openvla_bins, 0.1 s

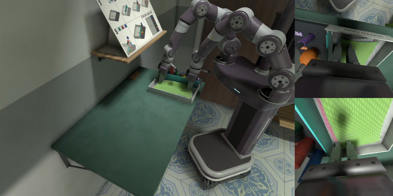R 101 -130 1208, -16 71 69, -46 56 -68, 20. L 280 -73 1135, -6 75 66, -47 56 -68, 20. Base. Camera 704, -1 -77 -64

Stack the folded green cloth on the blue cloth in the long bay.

128 126 126 128 128 128 55 128 126 126 128 128 128 53 128 128 128
